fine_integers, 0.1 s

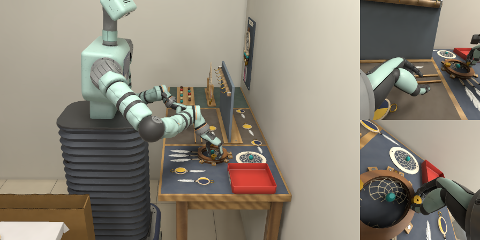R 485 -243 36, 0 0 -100, 87 -49 0, 17, tips 13 23 104, 20 54 106, 4 53 105. L 368 15 75, 18 -72 -67, -97 -24 0, 15, tips 13 -20 104, 13 -58 105, 5 -36 62. Base. Camera 345 -1509 798, 0 91 -42, 100 0 0
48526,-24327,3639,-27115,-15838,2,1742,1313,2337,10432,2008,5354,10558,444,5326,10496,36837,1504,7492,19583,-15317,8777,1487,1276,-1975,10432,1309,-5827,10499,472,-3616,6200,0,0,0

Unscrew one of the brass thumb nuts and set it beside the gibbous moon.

48540,-24422,3669,-22590,-21811,-1,265,1422,3984,9937,1853,4426,10260,450,4688,10243,36819,1480,7492,19585,-15321,8792,1519,1291,-1952,10435,1294,-5853,10502,461,-3617,6211,3,-8,0
